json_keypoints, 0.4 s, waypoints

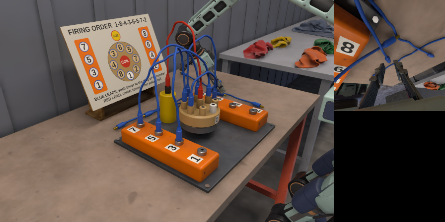R 526 2 863, -35 -46 -82, 80 -61 0, 32. Base. Camera -32 1007 1311, 58 -68 -45, -76 -65 0
{"arm": {"points": [568.1, 57.5, 960.8, 505.8, 17.9, 862.6, 547.1, -13.6, 862.8]}, "base": [0.0, 0.0, 0.000]}

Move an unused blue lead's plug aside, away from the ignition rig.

{"arm": {"points": [568.7, 57.4, 938.9, 505.9, 18.4, 840.9, 547.0, -13.4, 841.0]}, "base": [0.1, -0.3, 0.000]}
